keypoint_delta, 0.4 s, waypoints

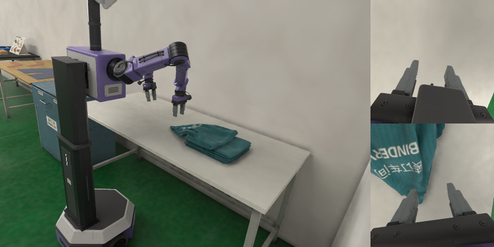R 5 528 1436, 1 100 0, -64 1 -77, 56. L -204 535 1716, 21 96 -19, -60 -3 -80, 53. Base. Camera 696, 3 38 92, 100 -9 0

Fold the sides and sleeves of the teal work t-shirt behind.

R489509461500499501501499500 L609570414527481469537481472 B500500500
